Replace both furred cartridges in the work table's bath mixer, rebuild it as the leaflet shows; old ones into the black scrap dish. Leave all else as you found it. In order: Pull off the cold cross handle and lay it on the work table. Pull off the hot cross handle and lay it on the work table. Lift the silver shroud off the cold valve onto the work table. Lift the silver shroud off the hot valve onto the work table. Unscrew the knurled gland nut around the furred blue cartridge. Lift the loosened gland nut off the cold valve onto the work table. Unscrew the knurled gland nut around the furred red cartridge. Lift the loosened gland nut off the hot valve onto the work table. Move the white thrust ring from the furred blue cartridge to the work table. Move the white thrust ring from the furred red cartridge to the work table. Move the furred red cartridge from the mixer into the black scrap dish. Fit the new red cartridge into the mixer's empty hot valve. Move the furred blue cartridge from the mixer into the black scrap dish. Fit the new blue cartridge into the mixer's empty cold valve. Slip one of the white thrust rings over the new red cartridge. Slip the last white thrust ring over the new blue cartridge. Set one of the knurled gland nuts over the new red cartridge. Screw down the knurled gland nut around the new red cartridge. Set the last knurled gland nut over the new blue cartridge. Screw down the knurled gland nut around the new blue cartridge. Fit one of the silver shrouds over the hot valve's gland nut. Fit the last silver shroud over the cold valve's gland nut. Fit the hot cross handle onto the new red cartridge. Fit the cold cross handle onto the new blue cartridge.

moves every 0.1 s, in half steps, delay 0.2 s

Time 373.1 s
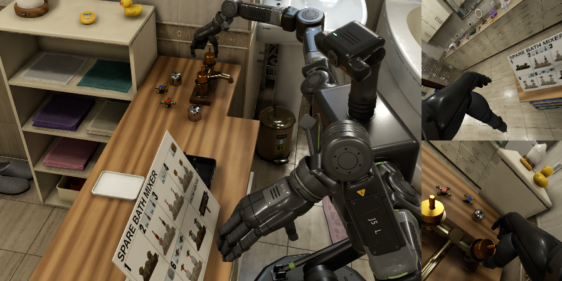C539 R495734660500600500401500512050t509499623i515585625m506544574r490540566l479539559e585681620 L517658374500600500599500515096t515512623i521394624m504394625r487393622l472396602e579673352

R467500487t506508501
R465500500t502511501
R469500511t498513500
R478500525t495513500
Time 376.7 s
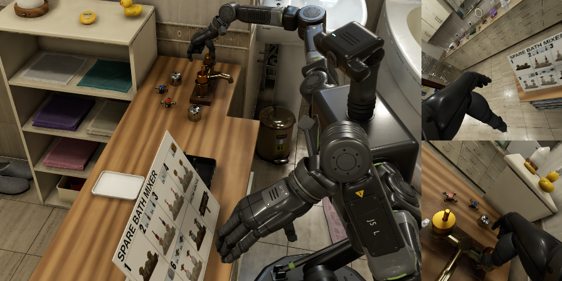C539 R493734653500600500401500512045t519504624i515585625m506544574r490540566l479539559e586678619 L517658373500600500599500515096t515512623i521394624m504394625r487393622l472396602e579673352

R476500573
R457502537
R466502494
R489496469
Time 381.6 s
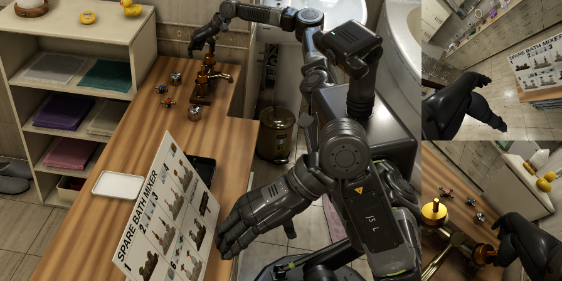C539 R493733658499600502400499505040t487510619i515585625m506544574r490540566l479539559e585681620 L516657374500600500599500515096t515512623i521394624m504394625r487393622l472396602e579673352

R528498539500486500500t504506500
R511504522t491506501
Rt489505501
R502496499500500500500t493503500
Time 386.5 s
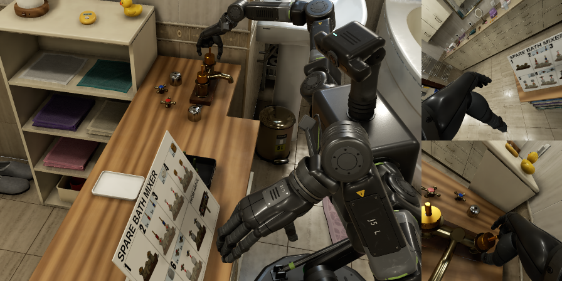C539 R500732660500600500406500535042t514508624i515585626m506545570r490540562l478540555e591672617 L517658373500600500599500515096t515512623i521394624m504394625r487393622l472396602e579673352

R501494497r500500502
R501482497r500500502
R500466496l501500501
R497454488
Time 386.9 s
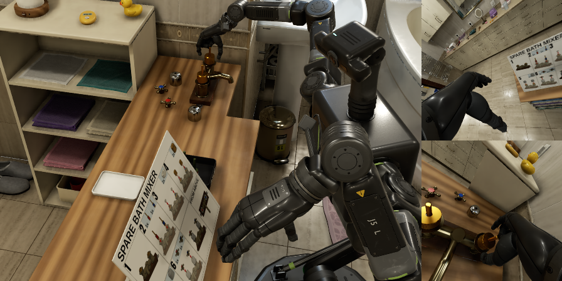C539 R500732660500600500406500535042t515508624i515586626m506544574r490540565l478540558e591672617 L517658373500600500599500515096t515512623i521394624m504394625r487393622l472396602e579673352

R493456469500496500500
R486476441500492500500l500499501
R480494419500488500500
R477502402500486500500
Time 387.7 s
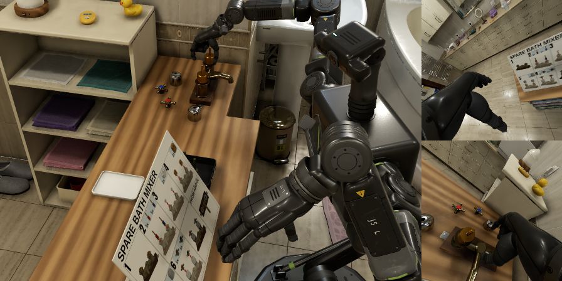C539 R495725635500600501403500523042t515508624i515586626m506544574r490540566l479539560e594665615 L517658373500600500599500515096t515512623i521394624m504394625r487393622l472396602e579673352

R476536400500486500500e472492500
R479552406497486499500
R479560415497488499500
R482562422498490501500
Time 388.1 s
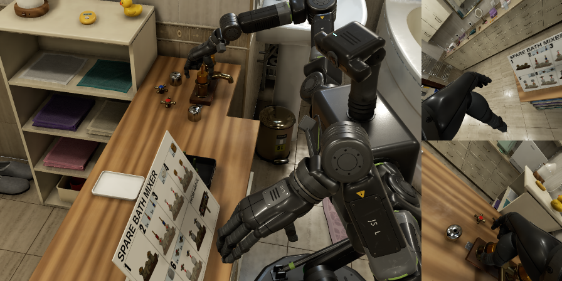C539 R490731613500600501401500513042t515508624i515586626m506544574r490540566l479539560e590663614 L517658373500600500599500515096t515512623i521394624m504394625r487393622l472396602e579673352

R486552436500490500500
R490536455
R495520475500496500500
R498508489
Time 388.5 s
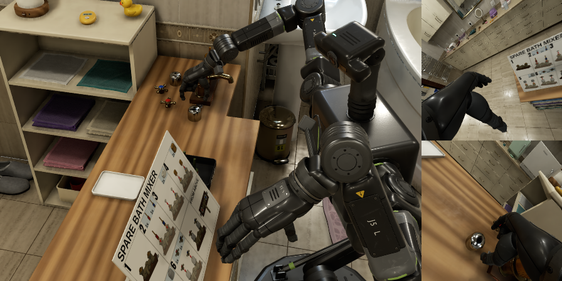C539 R486743598500600500400500505042t515508624i515586626m506544574r490540566l479539560e582667616 L517658373500600500599500515096t515512623i521394624m504394625r487393622l472396602e579673352

hold
hold
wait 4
R501498502
hold
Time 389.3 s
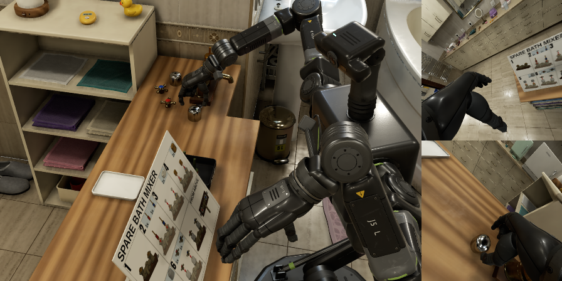C539 R486745596500600500400500504042t515508624i515586626m506544574r490540566l479539560e580669617 L517658373500600500599500515096t515512623i521394624m504394625r487393622l472396602e579673352

hold
hold
R502506499t500505501i500496500
R503514498
R503526498500498500500t500501500i500500499
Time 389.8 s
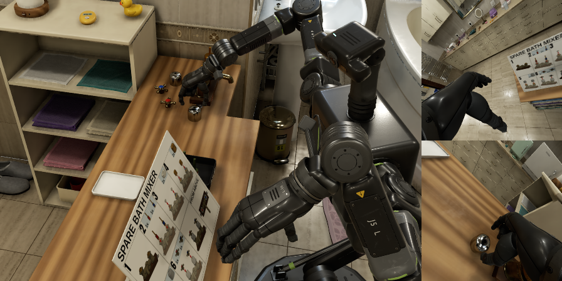C539 R486745596500600500400500504042t515508624i515585626m506544574r490540566l479539560e580669617 L517658373500600500599500515096t515512623i521394624m504394625r487393622l472396602e579673352

R503532498t500507499i500494499m500500499r500500499l500500499
R502530499t500499500i500499500m499500500r500500501l501500500
R502520499t500504500i500493500m500500499r499500500
R500508500t500498500i500501500m500500501r500500501
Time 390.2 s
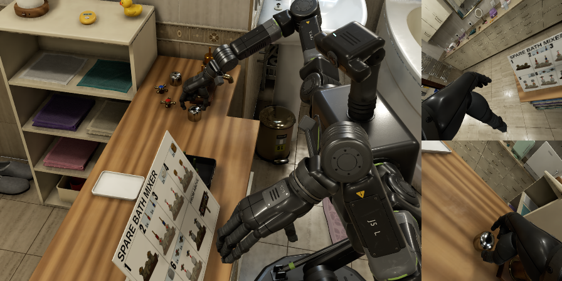C539 R487751596500600500400500503033t515514624i515580625m506544574r490540565l479539559e579670618 L517658373500600500599500515096t515512623i521394624m504394625r487393622l472396602e579673352

Rt500499500i500502500
hold
hold
Rt500503500i500497500
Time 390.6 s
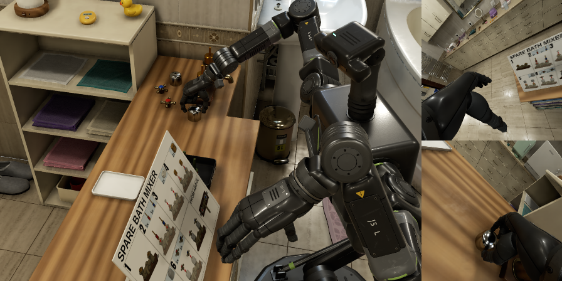C539 R487753596500600500400500503035t515513625i515581625m506544575r490540566l479539560e579671618 L517658373500600500599500515096t515512623i521394624m504394625r487393622l472396602e579673352

Rt500505500i500495500
Rt500505500i500495500
Rt500505500i500495500
Rt500503500i500497500m500500499
Rt501509499i501491499m500500497r500500498l500501498
Rt501515497i501486497r500500497l500500497
Rt501516497i502485497m500500497
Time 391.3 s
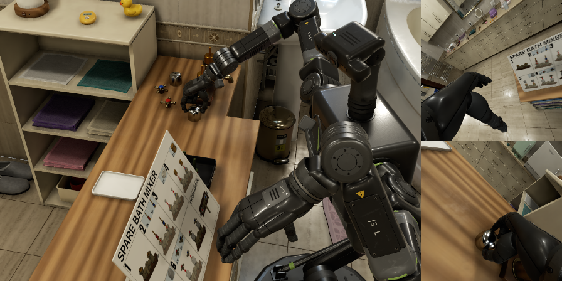C539 R487753596500600500400500503030t515516625i515577625m506544574r490540566l479539560e579671618 L517658373500600500599500515096t515512623i521394624m504394625r487393622l472396602e579673352

R500496500t501517497i502483497m500500497r500500497l501500497
R500486500m500500497r500500497
R500468500m500500497l501501498
R502442503m500500497r499500497l500500498
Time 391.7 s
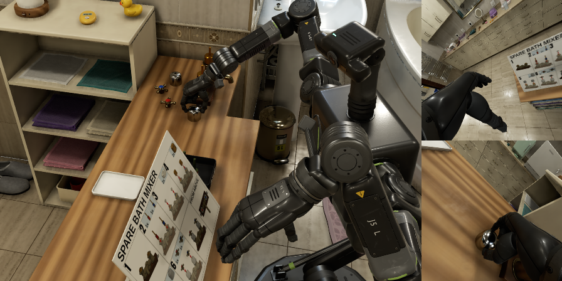C539 R487753596500600500400500503028t515517624i515576625m506544570r491540563l479539556e579671618 L517658373500600500599500515096t515512623i521394624m504394625r487393622l472396602e579673352

R504418511
R509406532500496500500m500500497r500501497l500500498
R512404551
R513404562498494501500m500500497r500501498l500501499
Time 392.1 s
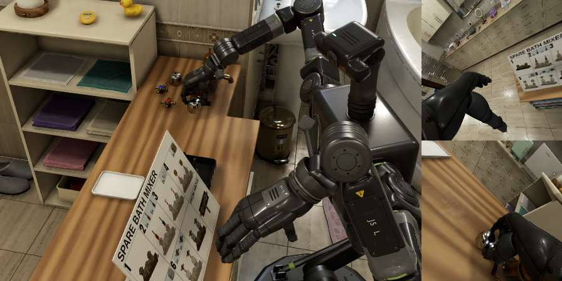C539 R487742597500600500400500504028t515517624i515576625m506544567r490540559l479539554e582666616 L517658373500600500599500515096t515512623i521394624m504394625r487393622l472396602e579673352

R514408564498494501500
R514410566500494500500
R515414568501494497500m500501499r500501499l500501499
R514434564499494498500
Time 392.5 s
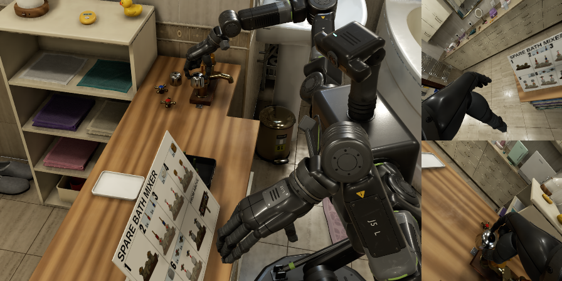C539 R490722609499600500400499500028t515517624i515576625m506544563r490541557l479540552e591663614 L517658373500600500599500515096t515512623i521394624m504394625r487393622l472396602e579673352

R513460557500494500500
R507498540r499501499
R503530521
R500552507
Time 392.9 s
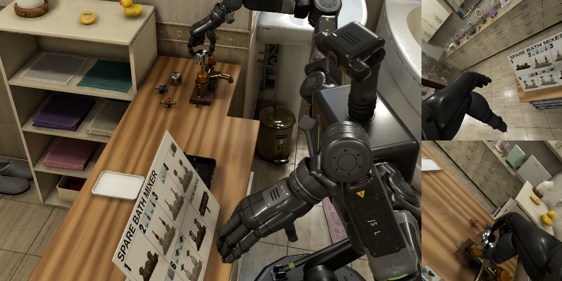C539 R493709623499600500400499495028t515517624i515576625m506545562r490542556l478541551e593666615 L517658373500600500599500515096t515512623i521394624m504394625r487393622l472396602e579673352

R500554500
R499546498
R500534500
R500518500
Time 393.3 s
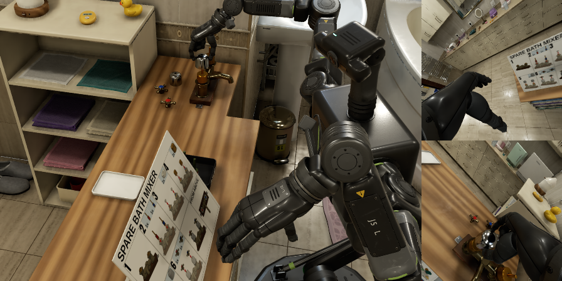C539 R493718626500600500400500495028t515517624i515576625m506545562r490542556l478541551e594668616 L517658373500600500599500515096t515512623i521394624m504394625r487393622l472396602e579673352

hold
hold
hold
hold
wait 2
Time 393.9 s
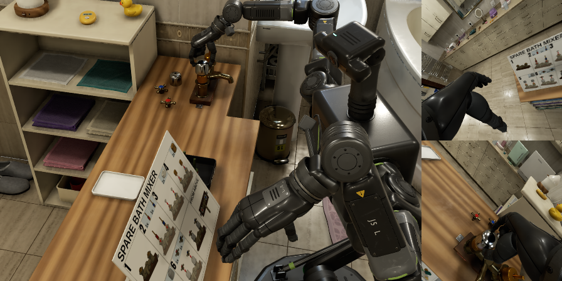C539 R493722626500600500400500495028t515517624i515576625m506545562r490542556l478541551e593669616 L517658373500600500599500515096t515512623i521394624m504394625r487393622l472396602e579673352

R501500497
R499504498
R500508500
R500508500
R499506498
R499504498
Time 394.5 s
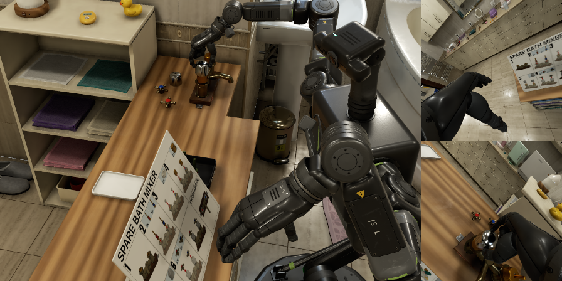C539 R493724626500600500400500495028t515517624i515576625m506545562r490542556l478541551e593669616 L517658373500600500599500515096t515512623i521394624m504394625r487393622l472396602e579673352

R501504497
R502506499
R499498498
hold
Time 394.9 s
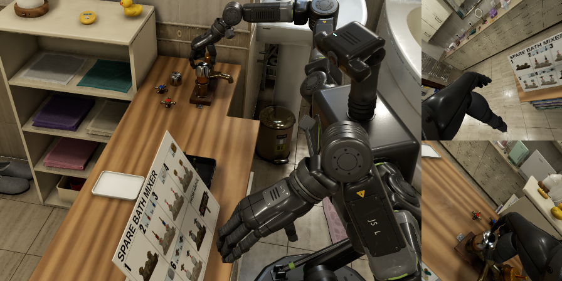C539 R493725626500600500400500495028t515517624i515576625m506545562r490542556l478541551e593669616 L517658373500600500599500515096t515512623i521394624m504394625r487393622l472396602e579673352

hold
hold
Rt503517497i501484497r500501500
hold
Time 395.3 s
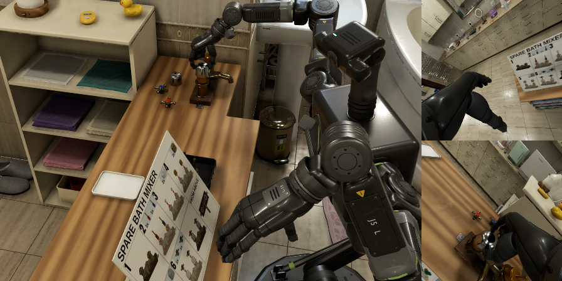C539 R493725626500600500400500495028t514517624i515575625m506545562r490542556l478541551e593669616 L517658373500600500599500515096t515512623i521394624m504394625r487393622l472396602e579673352

hold
R498498501
hold
R497498499
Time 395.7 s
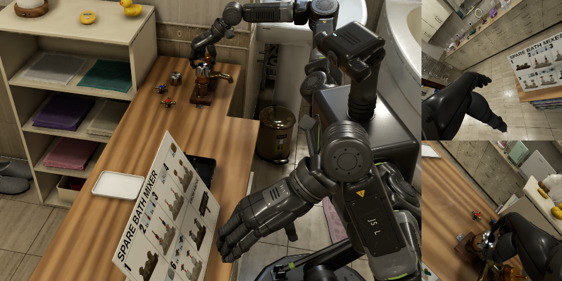C539 R493725626500600500400500495029t516517625i515575625m506545562r490543556l478541551e593669616 L517658373500600500599500515096t515512623i521394624m504394625r487393622l472396602e579673352

R496498498
Rt500518497i502485497
R497500495
R499500494
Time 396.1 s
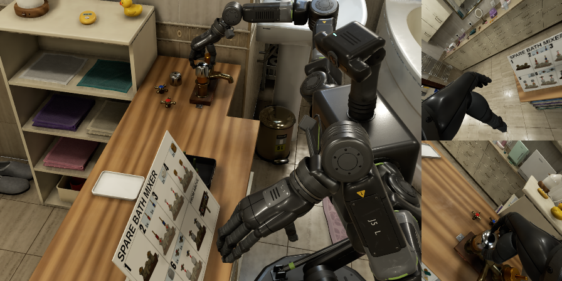C539 R493725626500600500400500495029t516516625i515575625m506545562r490543556l478541551e593670616 L517658373500600500599500515096t515512623i521394624m504394625r487393622l472396602e579673352

R501498495
R503498498
R503498501
hold
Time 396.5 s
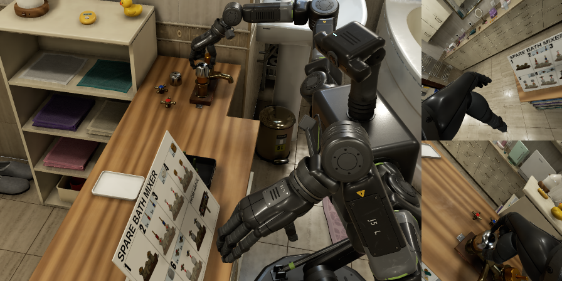C539 R493725626499600500400499495029t515516625i515575625m506545562r490543556l478541551e593669616 L517658373500600500599500515096t515512623i521394624m504394625r487393622l472396602e579673352

R499498503
hold
R497498502
R497498499
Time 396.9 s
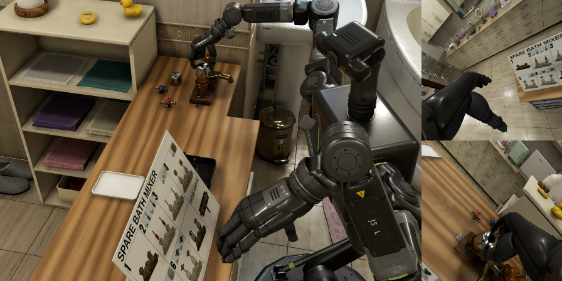C539 R493725626499600500400499495029t515516625i515575625m506545562r490543556l478541551e594669616 L517658373500600500599500515096t515512623i521394624m504394625r487393622l472396602e579673352

R498498497
R500500496
R501502497
R499504498
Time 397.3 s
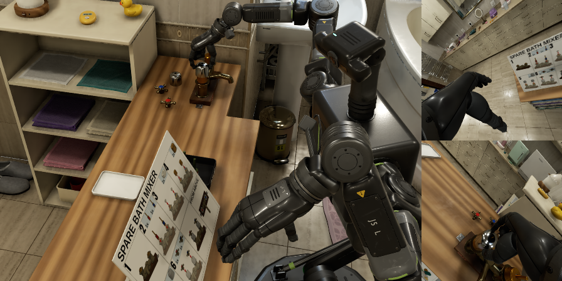C539 R493725626500600500400500495029t515516625i515575625m506545562r490543556l478541551e593670616 L517658373500600500599500515096t515512623i521394624m504394625r487393622l472396602e579673352

R499506498
R499508498
R499508498
R500510500
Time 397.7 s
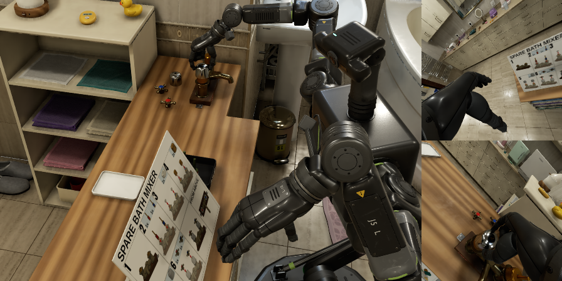C539 R493727626499600500400499495029t515516625i515575625m506545562r490543556l478541551e593670616 L517658373500600500599500515096t515512623i521394624m504394625r487393622l472396602e579673352

R499510498
R499510498
R501508497
R501510497
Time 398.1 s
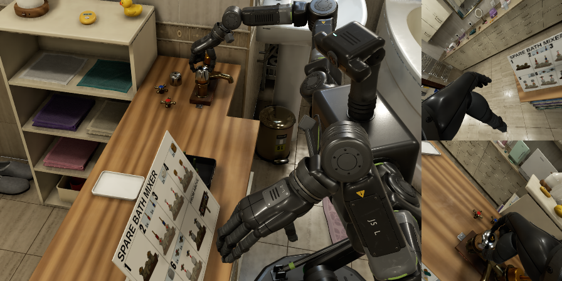C539 R493729626500600500400500495029t515516625i515575625m506545562r490543556l478541551e593670617 L517658373500600500599500515096t515512623i521394624m504394625r487393622l472396602e579673352

R499510498
R499508498
R500506500
R500506500
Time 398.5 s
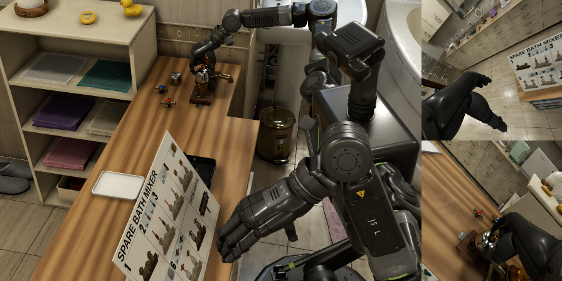C539 R493731626500600500400500495029t515516625i515575625m506545562r490543556l478541551e593670617 L517658373500600500599500515096t515512623i521394624m504394625r487393622l472396602e579673352

R499504498
R499504498t500518497
R499506498
R500506500
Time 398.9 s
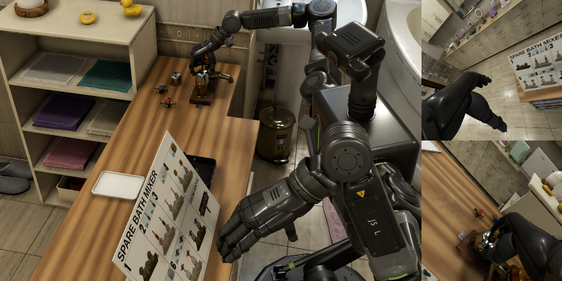C539 R493733626499600500400499495029t515516625i515575625m506545562r490543556l478541551e593671617 L517658373500600500599500515096t515512623i521394624m504394625r487393622l472396602e579673352

R500498500
hold
hold
hold
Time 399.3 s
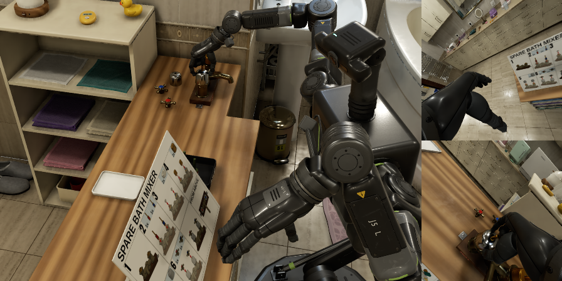C539 R493732626500600500400500495029t514517624i515575625m506545562r490543556l478541551e593671617 L517658373500600500599500515096t515512623i521394624m504394625r487393622l472396602e579673352

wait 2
Rt501509499i501492499
Rt500501500i500500501
Rt500499500i500501500
Rt500498500i500501500
Rt500498500i500501500
Rt500497500i500502500
Rt500493500i500508500m500499504r500498503l500500502
Rm500499506r500497504l500499503
Rm500500506r500498507l501498506
